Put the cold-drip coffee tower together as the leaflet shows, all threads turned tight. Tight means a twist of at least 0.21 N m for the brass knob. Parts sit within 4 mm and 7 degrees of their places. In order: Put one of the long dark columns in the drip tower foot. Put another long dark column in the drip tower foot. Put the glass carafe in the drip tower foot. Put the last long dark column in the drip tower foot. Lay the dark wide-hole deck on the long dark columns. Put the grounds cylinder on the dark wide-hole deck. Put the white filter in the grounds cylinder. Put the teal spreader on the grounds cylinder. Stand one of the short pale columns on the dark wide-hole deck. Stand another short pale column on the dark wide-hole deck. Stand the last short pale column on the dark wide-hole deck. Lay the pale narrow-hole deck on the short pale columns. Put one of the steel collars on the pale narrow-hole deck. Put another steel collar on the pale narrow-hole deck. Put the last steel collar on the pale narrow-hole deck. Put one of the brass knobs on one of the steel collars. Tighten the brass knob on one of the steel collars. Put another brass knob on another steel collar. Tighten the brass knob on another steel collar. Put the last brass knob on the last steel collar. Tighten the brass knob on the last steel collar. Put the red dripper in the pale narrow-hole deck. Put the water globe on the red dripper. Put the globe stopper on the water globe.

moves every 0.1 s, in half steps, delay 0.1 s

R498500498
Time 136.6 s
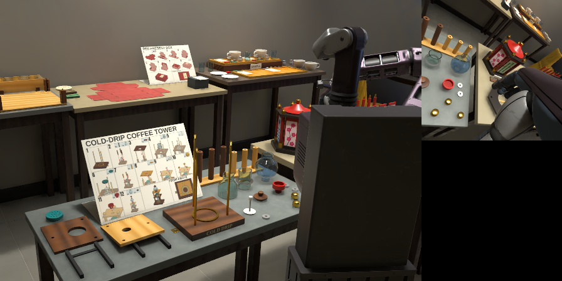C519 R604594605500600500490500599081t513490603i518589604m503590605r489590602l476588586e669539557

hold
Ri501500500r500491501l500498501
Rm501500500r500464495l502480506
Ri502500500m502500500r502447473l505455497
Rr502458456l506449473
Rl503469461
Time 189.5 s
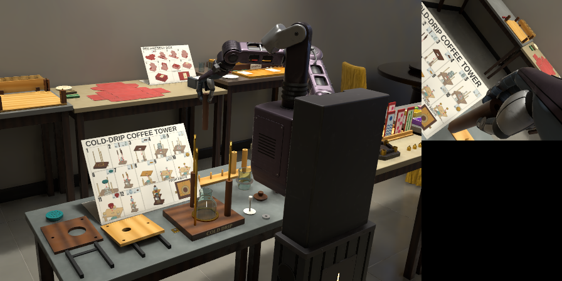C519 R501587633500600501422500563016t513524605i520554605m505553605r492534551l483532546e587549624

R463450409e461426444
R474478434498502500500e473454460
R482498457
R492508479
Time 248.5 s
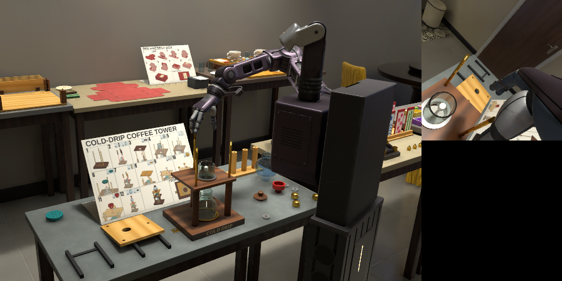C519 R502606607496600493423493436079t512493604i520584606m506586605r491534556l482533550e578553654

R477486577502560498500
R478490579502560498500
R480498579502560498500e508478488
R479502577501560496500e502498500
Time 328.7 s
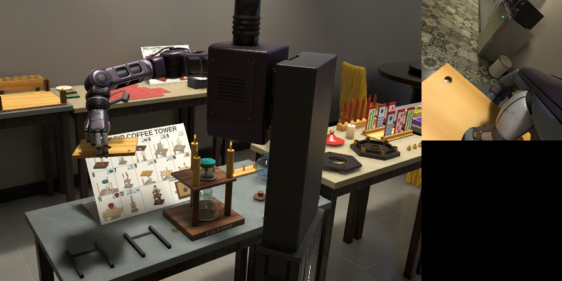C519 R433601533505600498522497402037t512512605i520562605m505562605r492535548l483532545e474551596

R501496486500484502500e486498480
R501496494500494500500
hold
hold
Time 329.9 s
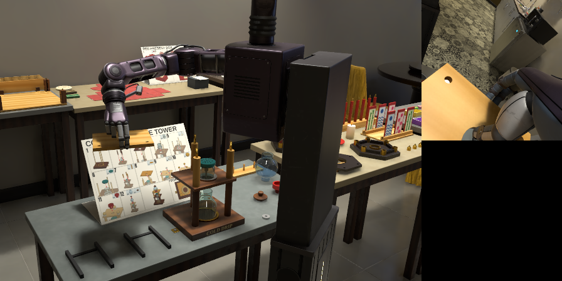C519 R448600546505600498526497403037t512512605i520562605m505562605r492535548l483532545e488551604

B464443463
B464442463
B464444464
B466446465
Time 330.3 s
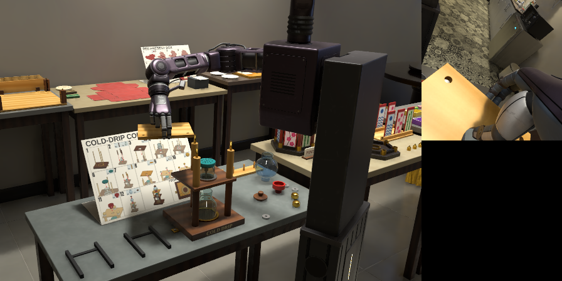C519 R480600573504600498514497401037t512512605i520562605m505562605r492535548l483532545e530551627

B469452468
B474459473
B480468480
B488479487
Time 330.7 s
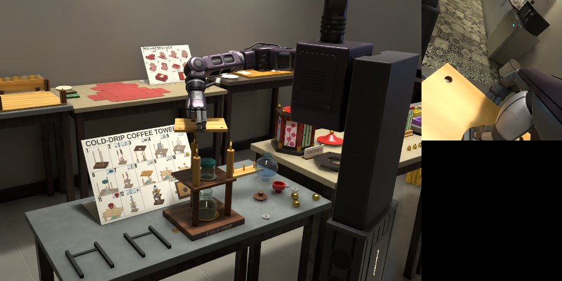C519 R502600587504600497507497400037t513512605i520562605m505562605r492535548l483532545e552551636

R493502495502500500500 B494490493
hold
hold
hold
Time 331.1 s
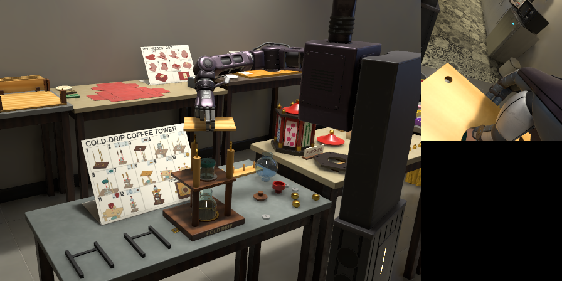C519 R506601589504600498505497400037t513512605i520562605m505562605r492535548l483532545e560551639

hold
hold
hold
hold
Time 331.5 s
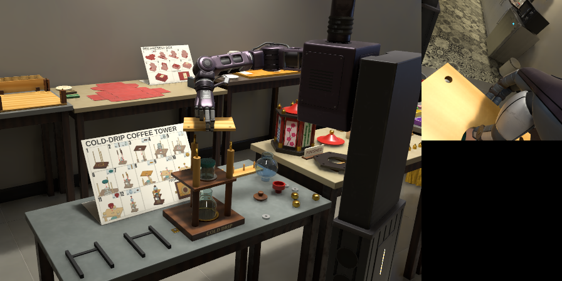C519 R506601590504600498505497400037t513512605i520562605m505562605r492535548l483532545e560551639

hold
hold
hold
R501478496500498500500e496480499
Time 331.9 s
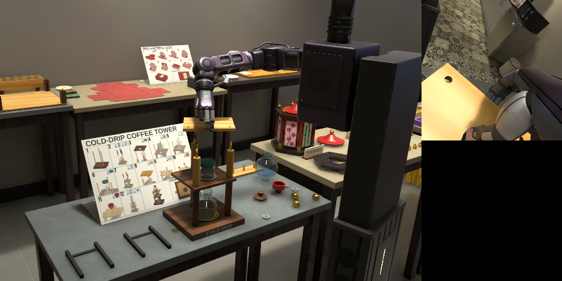C519 R506601590504600498505497400037t513512605i520562605m505562605r492535548l483532545e561551639

R499462492502494500500e493464495
R497464482502480502500e478460482
R492478469503464504500e463466464
R489496459501452504500
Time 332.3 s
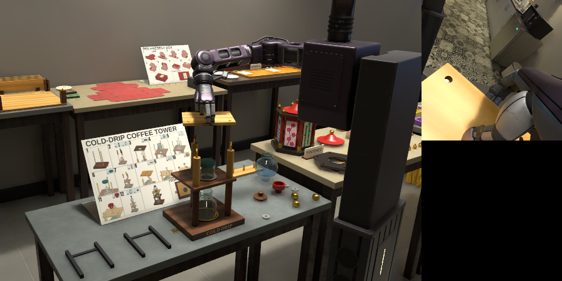C519 R506595587503600499518498402037t513512605i520562605m505562605r492535548l483532545e557544636

R486508456501446504500
R488526455503446504500
R489536461503452504500
R493540475503470504500e468482447
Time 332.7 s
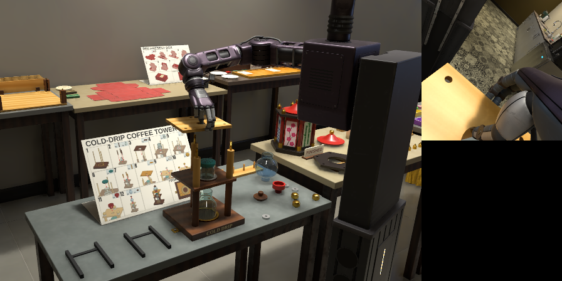C519 R503599579501600500552499415037t513512605i520562605m505562605r492535548l483532545e547542622

R498538490
R502524500
hold
hold
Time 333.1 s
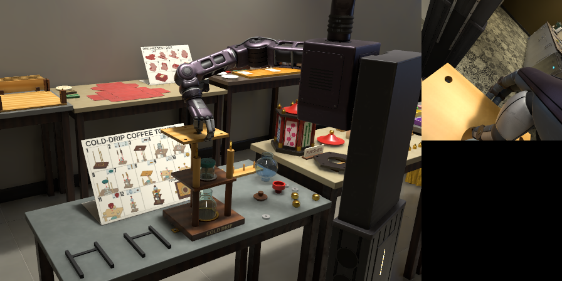C519 R502605578500600500557500418037t513512605i520562605m505562605r492535548l483532545e545543619

hold
R501498496
hold
R513502504502498500500
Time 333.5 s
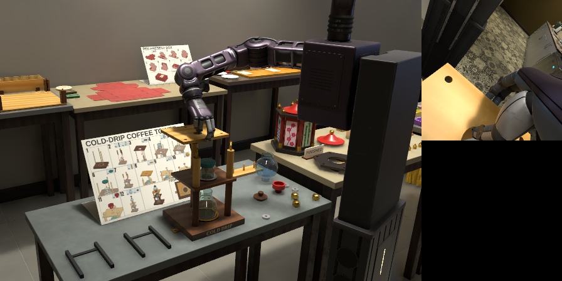C519 R502605578500600500556500417037t513512605i520562605m505562605r492535548l483532545e545544619

R531510515502496502500
R542514521502496502500
R543516523502496502500e526506542
R533510516e517504529
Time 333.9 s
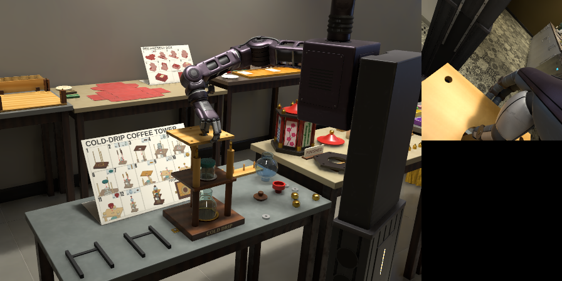C519 R509608582499600501559501419037t513512605i520562605m505562605r492535548l483532545e549544626

R518504507
R504498499502500500500
hold
hold
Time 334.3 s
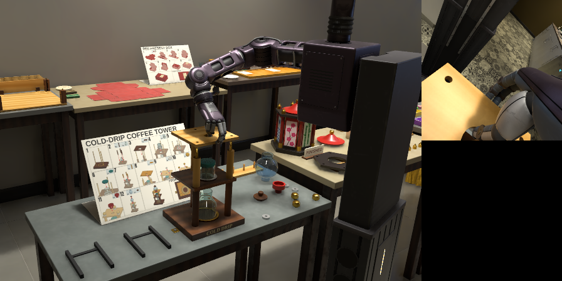C519 R511608583500600502559502419037t513512605i520562605m505562605r492535548l483532545e550544628

R502500498
R502504500502500502500
R502508500
R502508498
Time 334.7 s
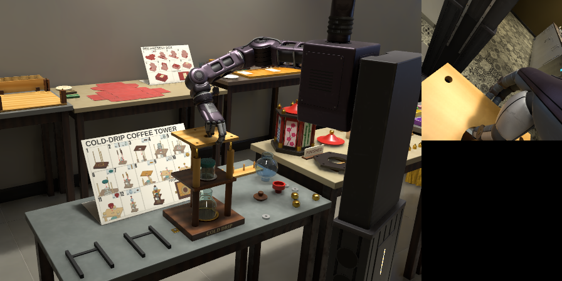C519 R511609583499600503559503419037t513512605i520562605m505562605r492535548l483532545e550544628

R500508498
R500508498
R502508498
R502506498
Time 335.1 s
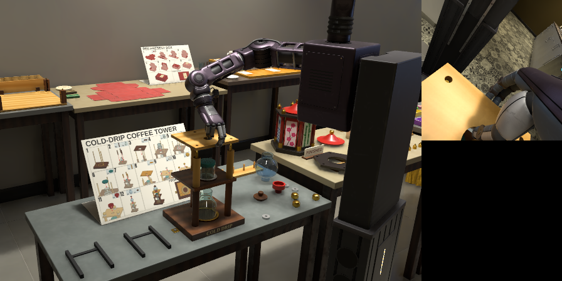C519 R511611583499600503559503419037t513512605i520562605m505562605r492535548l483532545e550546627

R502506498
R502508498
R502508498
R500508498
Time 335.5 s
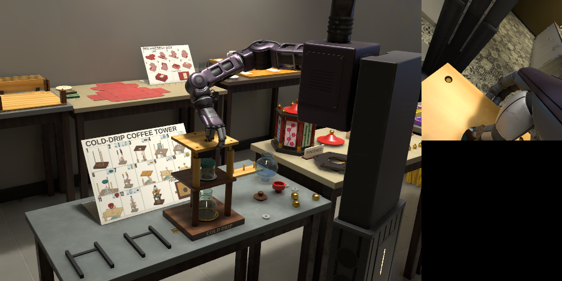C519 R511613583499600503559503419037t513512605i520562605m505562605r492535548l483532545e550547627

R500506498
R502508498
R502508498
R502510498
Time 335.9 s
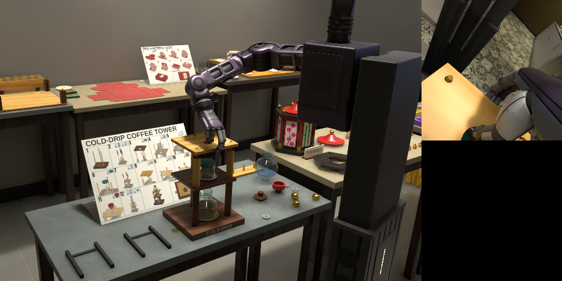C519 R511615583499600503559503419037t513512605i520562605m505562605r492535548l483532545e550548627

R502508498
R502510498
R502510498
R500510498
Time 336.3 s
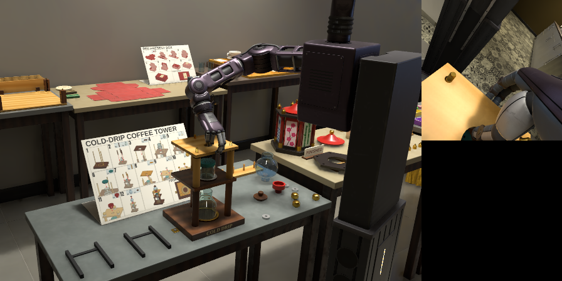C519 R511617583499600503559503419037t513512605i520562605m505562605r492535548l483532545e550550627

R500508498
R502504498
hold
hold
hold
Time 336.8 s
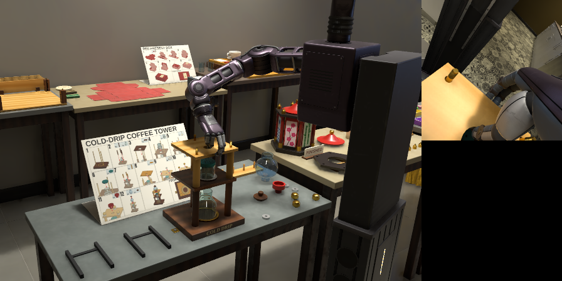C519 R511619583499600503559503419037t513512605i520562605m505562605r492535548l483532545e550551626

Rt496491499i501511500m501509500
Rt496488499i500512500
Rt496486499i500513500m501509500
R502500498t498493500m500506500
Rt499500500i499500500m498501500
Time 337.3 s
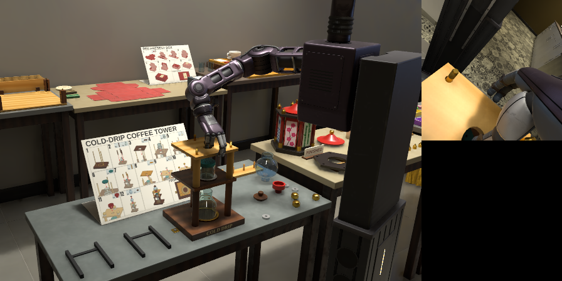C519 R511619583499600503559503419059t509501604i520574605m506571605r492535548l483532545e550551627

Rt500506500i498496500m498499500
Rt501507500m498498500
hold
Rt500503500
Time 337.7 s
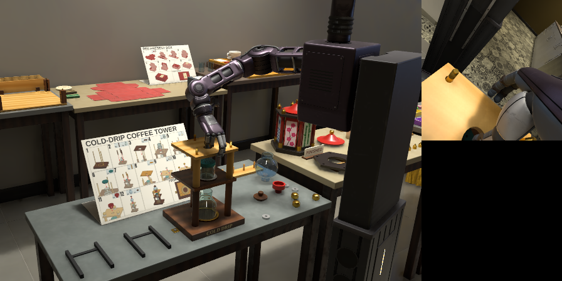C519 R511619583499600503559503419053t509506604i518572605m504570605r492535548l483532545e550551627

R500500498
Rt500501500
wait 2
R502482498e500480502
R502466498
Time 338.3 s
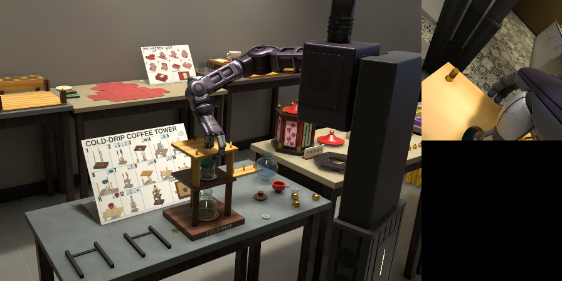C519 R511618583499600503559503419050t509508604i518571605m504570605r492535548l483532545e550550627

R502460498
R502468498
R502480498
hold
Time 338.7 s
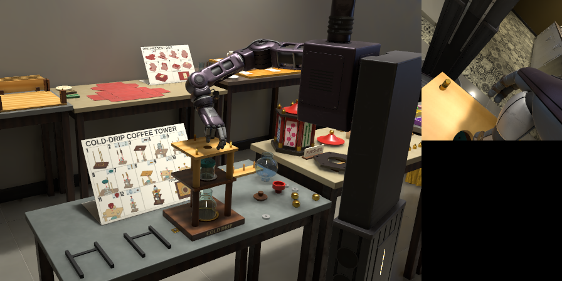C519 R511611583499600503559503419050t509508604i518571605m504570605r492535548l483532545e550546628

hold
R500500498
hold
Ri500501500m500499500
Rt501496501i499505501m500491498
Rt502489501i497509501m500473482r500500501l500500501
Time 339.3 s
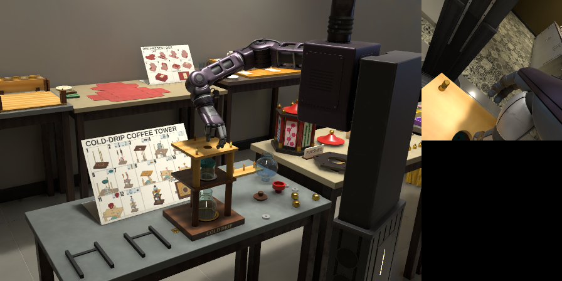C519 R511611583499600503559503419051t509507604i518573606m504568605r492535548l483532545e550546627

Rt503486500i496514499m501469467r500499505
Rt503488499i496512498m502479463r500499504l500501503
Rt502492498m501492479l500500503
Rm500498492r500500502
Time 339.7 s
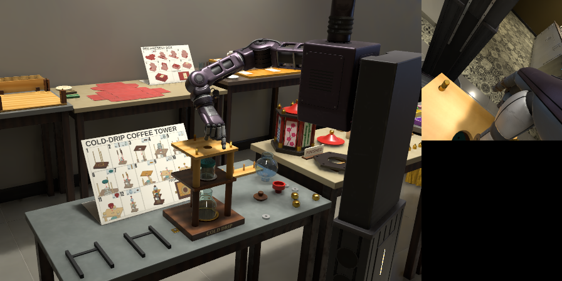C519 R511611583499600503559503419057t512493604i513587605m505537569r492534552l482533547e550546627

Rm500500496
Rr500500502l500500501
hold
Rr500500502
Rl500501501
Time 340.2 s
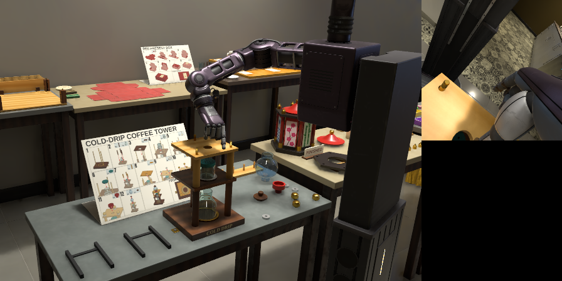C519 R511611583499600503559503419059t513490603i513587604m505537563r492534555l482532549e550546627

hold
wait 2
R505480503500504500500t500504501i500497501
R512462510500512500500t500510500i500490497
R530464531503528504500t500514494i500488492e544460553
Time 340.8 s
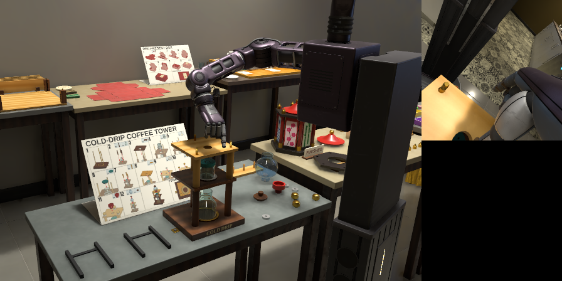C519 R511609584499600503557503418056t513492604i513585605m505536563r492534555l482533550e550545628

R550482552503546504500t500514488i500489487e573462578
R565498566503558504500t500511488i500491489e595468588
R567510569501560506500t500506496i500497499e604476583
R567522567503562506500t500508499i501492498m500500498r500500499l500500499
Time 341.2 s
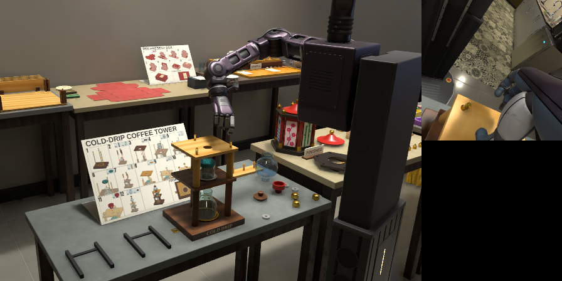C519 R523607597497600506522506403030t513510593i513569593m505536563r492534555l482533550e569537646

R565526566503562504500t500502498i500500499m501500500r499500500l500499500
R565528566503562504500t500505498i501494497m500500499r500500499l500500499
R565530566503560506500t500498498i500501499m500500501r500500501l501500500
R565534568503560506500t500499499e616512534
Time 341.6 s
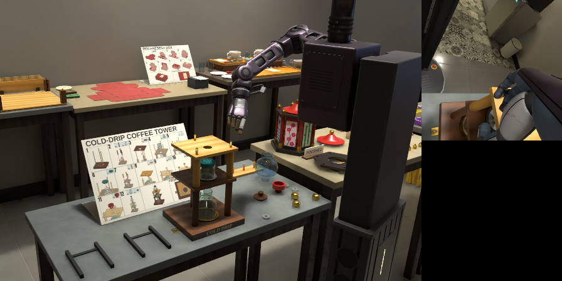C519 R535612609497600508484508402024t513514591i514565592m505537562r492534555l482533549e585535655

R563536566503560504500l500500501e623536527
R565540566503562504500e629550517
R563542568505562503500
R563542568505562505500
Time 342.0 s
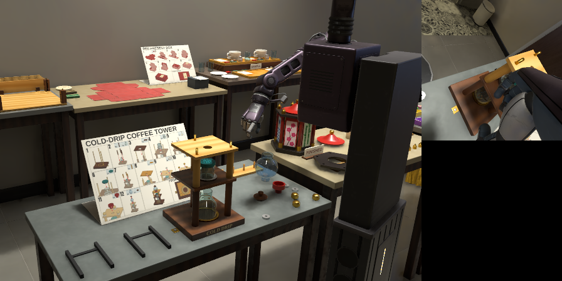C519 R548619623498599511444508417026t513513591i513566592m505537563r492534556l482533550e610541660

R563546568505562505500
R563548566503562506500e610546476
R563550570503562504500e601544472
R566554571505562503500
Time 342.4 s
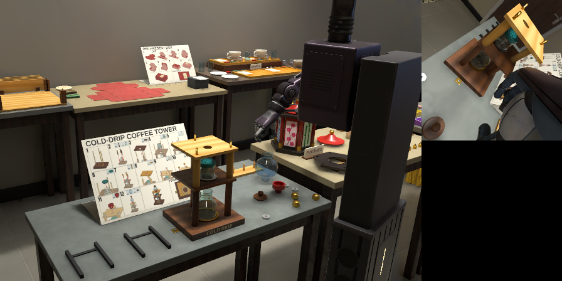C519 R563630639500599514411507454026t513513591i513566592m505537563r492534556l482533550e637550656

R563556568505562505500
R561560568505562505500
R561564568505562505500
R561572568505562503500
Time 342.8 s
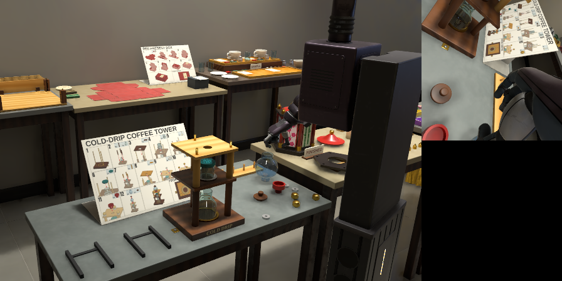C519 R576643654504599516400504496026t513513591i513566592m505537563r492534556l482533550e648555651

R561580568503562506500
R556592565503558506500
R551602558503552506500
R531604537505534503500
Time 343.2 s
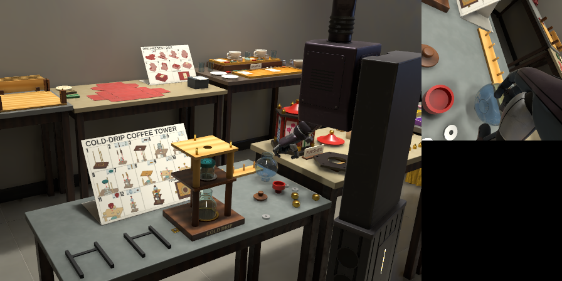C519 R588661667507599515406501535026t513513591i513566592m505537563r492534556l482533550e649565648

R513600518502518502500
R501582504e471566485
R498558498
R495530497
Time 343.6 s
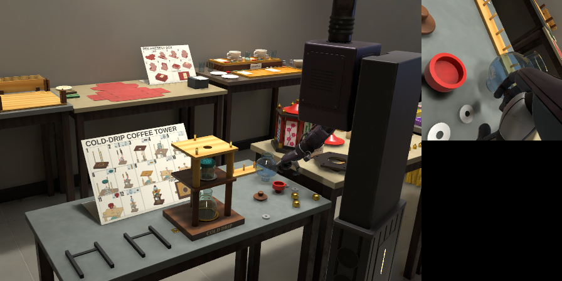C519 R590678669507599515409500543026t513513591i513566592m505537563r492534556l482533550e644578645

hold
hold
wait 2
R498498500
R496498501
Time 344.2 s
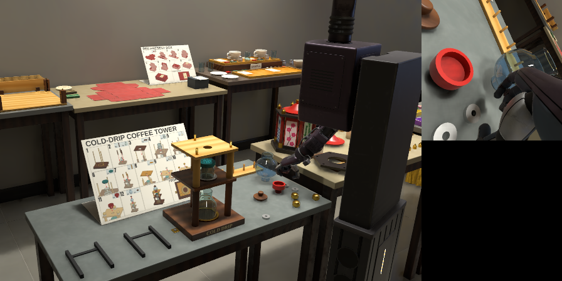C519 R590679669507599515410500543026t513513591i513566592m505537563r492534556l482533550e644580645

hold
hold
hold
R496522501
R496546501
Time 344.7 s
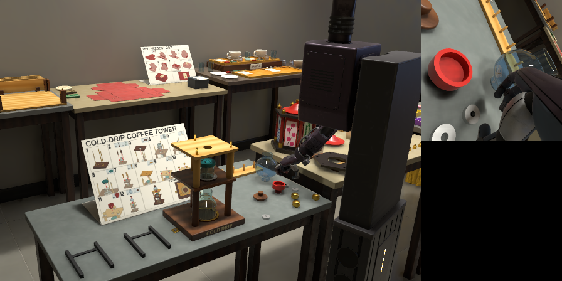C519 R590679669507599515410500543026t513513591i513566592m505537563r492534556l482533550e644580645

R498554500
R500544500
R500526498
R500510498
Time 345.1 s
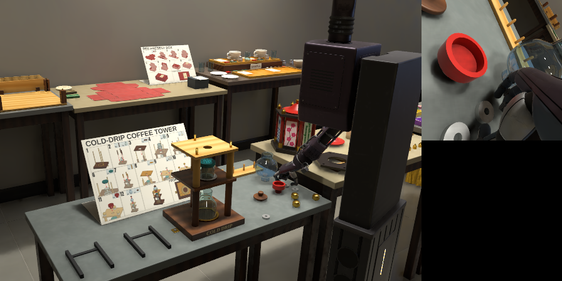C519 R589688670507599515409500542026t513513591i513566592m505537563r492534556l482533550e641588640

hold
hold
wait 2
Rt500505500i500495500
hold
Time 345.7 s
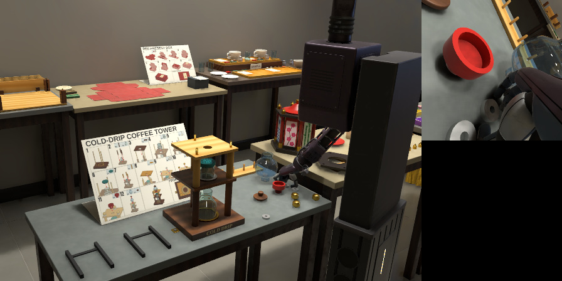C519 R590690670507599515410500543025t513514591i513565591m505537563r492534556l482533550e640590639

Ri500495500
Ri501495500
Ri501495500
Rt501501500i501495500
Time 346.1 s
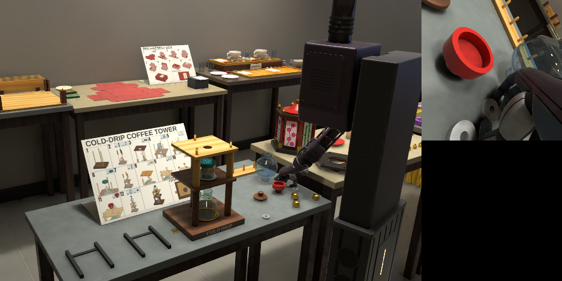C519 R590690670507599515410500543018t513518591i514559591m505537563r492534556l482533550e640590639

Rt501503500i500495500
Rt501504500i500495500
Rt500500499i500499500
Rt500502499i501497499m500500499r500500499l500500499
